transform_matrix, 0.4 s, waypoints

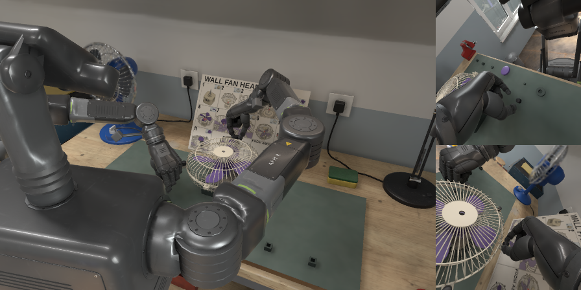R 612 -183 155, -2 0 -100, 21 98 -1, 1, tips 15 36 124, 16 60 127, 7 44 66, -10 42 59, -21 41 53. L 400 7 79, 0 0 -100, 67 74 0, 13, tips 15 -27 124, 16 -67 125, 6 -44 74, -10 -40 66, -22 -39 59. Base. Camera -286 -301 714, 82 17 -55, 20 -98 -1
right matrix: -0.977 0.214 -0.020 0.612 0.214 0.977 -0.001 -0.183 0.019 -0.006 -1.000 0.155; gripper: 0.001; thumb: 0.015 0.036 0.124; index: 0.016 0.060 0.127; middle: 0.007 0.044 0.066; ring: -0.010 0.042 0.059; little: -0.021 0.041 0.053
left matrix: -0.740 0.672 -0.002 0.400 0.672 0.740 -0.004 0.007 -0.001 -0.004 -1.000 0.079; gripper: 0.013; thumb: 0.015 -0.027 0.124; index: 0.016 -0.067 0.125; middle: 0.006 -0.044 0.074; ring: -0.010 -0.040 0.066; little: -0.022 -0.039 0.059
base: 0.000 0.000 0.000

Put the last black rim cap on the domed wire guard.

right matrix: -0.977 0.214 -0.020 0.612 0.214 0.977 -0.001 -0.183 0.019 -0.005 -1.000 0.155; gripper: 0.000; thumb: 0.015 0.044 0.122; index: 0.017 0.052 0.124; middle: 0.007 0.044 0.065; ring: -0.010 0.041 0.058
left matrix: -0.740 0.672 0.001 0.398 0.672 0.740 0.004 0.004 0.002 0.003 -1.000 0.034; gripper: 0.014; index: 0.015 -0.068 0.126; little: -0.021 -0.039 0.059
